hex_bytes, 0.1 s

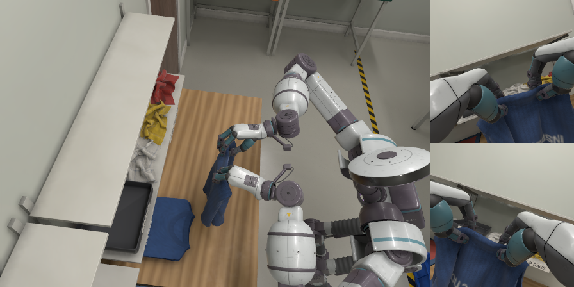R 105 993 676, -57 78 -25, -82 -57 9, 2, tips 22 47 152, 30 68 154, 5 70 154. L 93 994 565, -50 79 36, 82 56 -8, 1, tips 23 -49 152, 29 -71 154, 6 -70 154. Base. Camera 2194, 5 81 58, 100 -7 0

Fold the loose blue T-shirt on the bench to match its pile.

800800800800800800FFD800800800800800800800800800800800800800800800FFF8008008008008008008008008007AD73C7FF
